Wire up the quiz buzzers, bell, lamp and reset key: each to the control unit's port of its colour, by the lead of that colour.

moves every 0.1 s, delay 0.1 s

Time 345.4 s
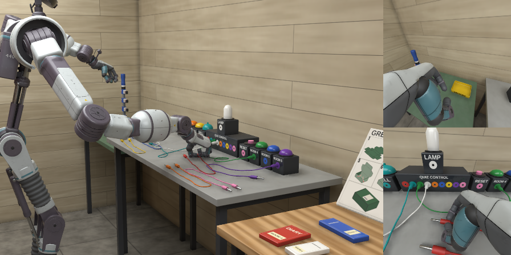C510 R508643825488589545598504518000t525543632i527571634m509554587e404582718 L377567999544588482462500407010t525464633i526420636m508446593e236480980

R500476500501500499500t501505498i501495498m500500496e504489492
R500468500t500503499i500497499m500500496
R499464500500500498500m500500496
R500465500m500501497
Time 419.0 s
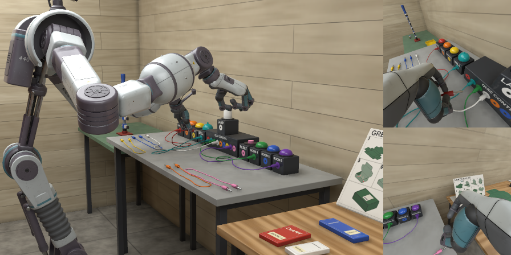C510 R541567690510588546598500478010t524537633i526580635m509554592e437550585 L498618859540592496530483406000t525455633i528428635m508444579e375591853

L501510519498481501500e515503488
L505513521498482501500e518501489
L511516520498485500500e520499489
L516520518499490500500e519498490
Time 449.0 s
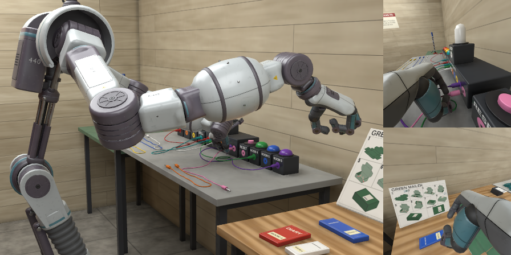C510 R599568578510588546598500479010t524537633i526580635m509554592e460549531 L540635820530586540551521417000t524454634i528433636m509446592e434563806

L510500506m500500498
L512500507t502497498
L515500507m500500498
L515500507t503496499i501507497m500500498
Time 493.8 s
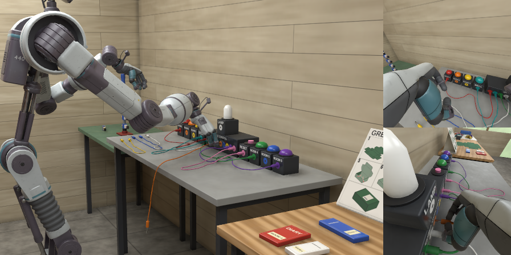C510 R528633850531590532534521408000t523544633i527571635m508555579e452583756 L435567894544588483462501408010t525463633i526420635m509445593e303582890

R506502502t504519490i504482489
R505501502500500499500t501506497i501494497m500500499
Rt500499500i500501500m500500499
hold
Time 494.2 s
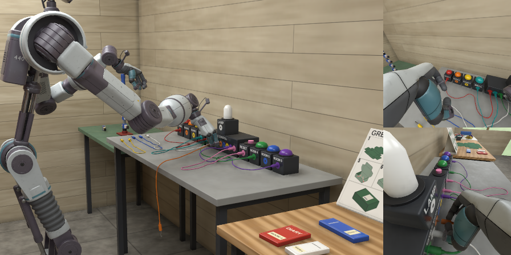C510 R530634850534588532534520408000t523544633i527571635m508555579e452583757 L434567894544588483462501408010t525463633i526420635m509445593e303582890

Rt501499500i500501500
Rt501498500
Rt501496500i500503500
Rt501493500i499508499m500499504
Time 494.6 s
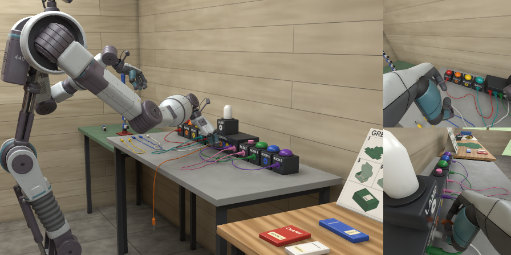C510 R530634850534588532534520408001t523542633i527573636m508555579e452583757 L435567894544588483462501408010t525463633i526420635m509445593e303582890

Rt500495500m500499508
Rt500498500i499504500m500498509
Rm500500508
R495502498m500501506
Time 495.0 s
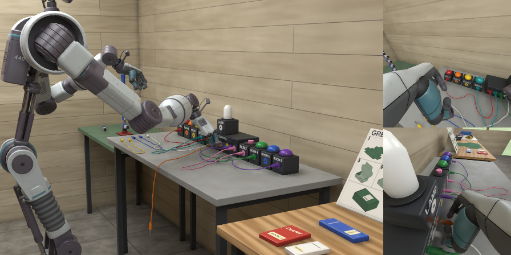C510 R530634850534588532534520408010t524537633i526580635m508554586e452583757 L435567894544588483462501408010t525463633i526420635m509445593e303582890

R490503495t500499500
R487504493
R489502493m500500501
R493501496
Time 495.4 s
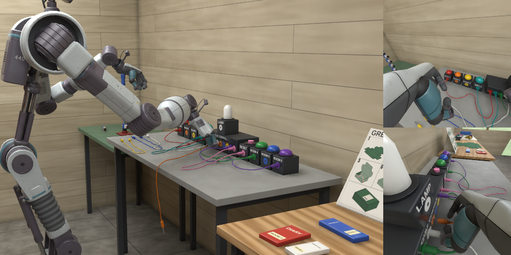C510 R527635849534588532534520408011t524536633i526580635m508555592e450586754 L435567894544588482462500408010t525463633i526420635m509445593e303582890

hold
hold
Rt500501500i500498500
Rt500504500i500495500
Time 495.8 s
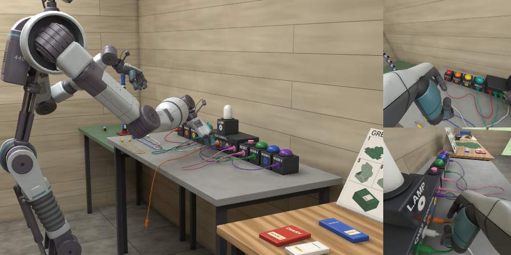C510 R525635848534588532534520408011t524536633i526580635m508554593e450587753 L435567894544588483462501408010t525463633i526420635m509445593e303582890

hold
Rt500503500i500495500
Rt500502500i500495500
Rt500502500i500495500
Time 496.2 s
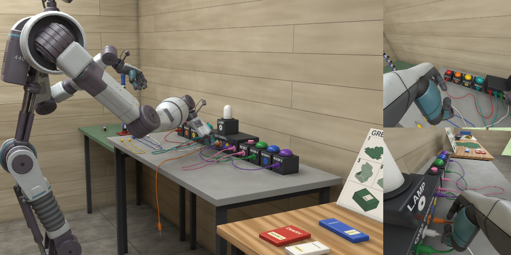C510 R525635847534588532534520408005t524540633i526575635m508554593e450587753 L435567894544588483462501408010t525463633i526420635m509445593e303582890

Rt500503500i501495500
Rt500504500i501495500
Rt500504500i501495500
Rt500504500i500496500
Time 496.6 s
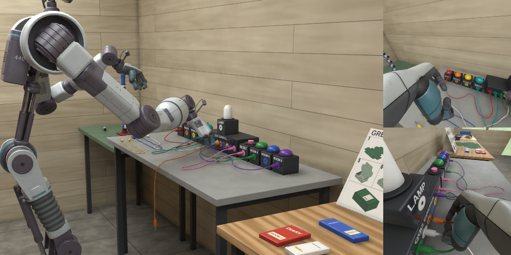C510 R525635848534588532534520408000t524544633i528568636m508554593e450587753 L435567894544588483462501408010t525463633i526420635m509445593e303582890

Rt500504500i500495499
R504500502t500505500i500495499
R508500505i501495498
R511500506t501505498i501495497
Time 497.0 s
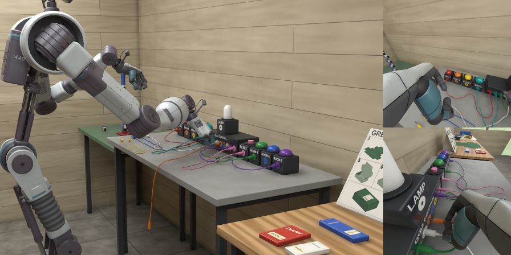C510 R525635848534588532534520408000t523546634i528566636m508554593e450587753 L435567894544588483462501408010t525463633i526420635m509445593e303582890

R513500507t504514492i503486490m500500497
R515500508t506522486i505478484m500499496
R516500509t507524485i505475482m500500496
R511501506t507522487m500500496
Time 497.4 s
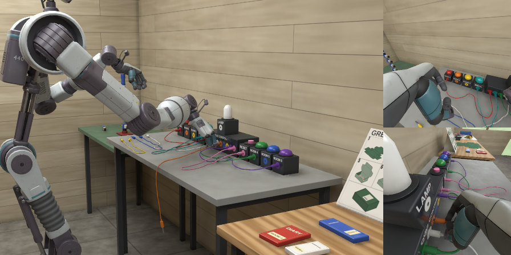C510 R529635850534588532534520408000t521551631i528565635m509554589e450584757 L434567894544588483462501408010t525463633i526420635m509445593e303582890

Ri505477484m500500496
Rm500500496
Rm500500496
Rm500500496
